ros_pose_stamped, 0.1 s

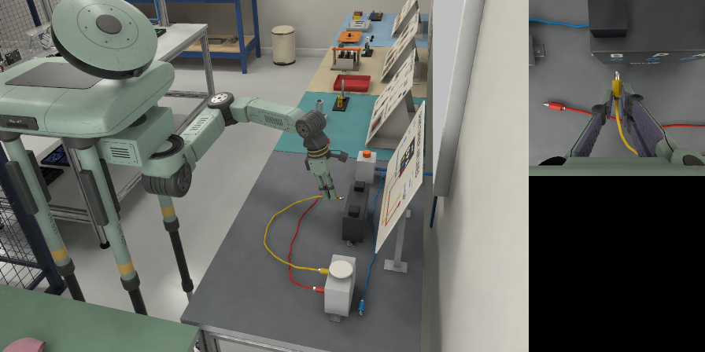R 661 217 65, 24 -1 -97, -2 -100 0, 13. Base. Camera 857 -944 918, -28 79 -55, 95 29 -7
pose: {position: {x: 0.6609, y: 0.2171, z: 0.0653}, orientation: {x: 0.993, y: -0.011, z: 0.121, w: 0.003}}
gripper: {position: 0.0128}
base: {forward: 0.0000, left: 0.0000, turn_left: 0.000}

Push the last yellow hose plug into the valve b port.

pose: {position: {x: 0.6723, y: 0.2164, z: 0.0652}, orientation: {x: 0.992, y: -0.015, z: 0.122, w: 0.003}}
gripper: {position: 0.0000}
